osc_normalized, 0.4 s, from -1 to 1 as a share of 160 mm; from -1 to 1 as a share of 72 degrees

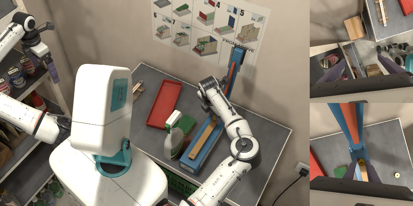R 582 -22 106, 24 -6 -97, -24 -97 0, 36. L 206 589 272, 0 0 -100, 0 -100 0, 128. Camera -146 -395 1253, 43 43 -79, 67 -74 -4

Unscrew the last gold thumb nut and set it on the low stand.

[-0.003, -0.001, -0.001, 0.000, 0.001, 0.392, 0.70, 0.000, 0.000, 0.000, 0.000, 0.000, 0.000, -1.00]
